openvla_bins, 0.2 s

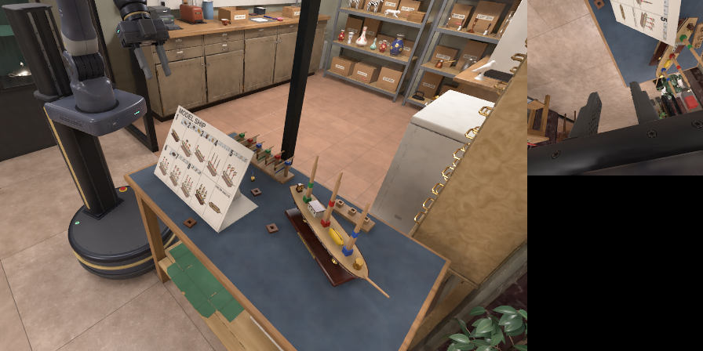R -273 -266 720, 30 93 22, 74 -37 56, 40. Base. Camera 1506, 8 -78 -62

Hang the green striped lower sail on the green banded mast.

128 128 128 128 128 128 93 138 175 117
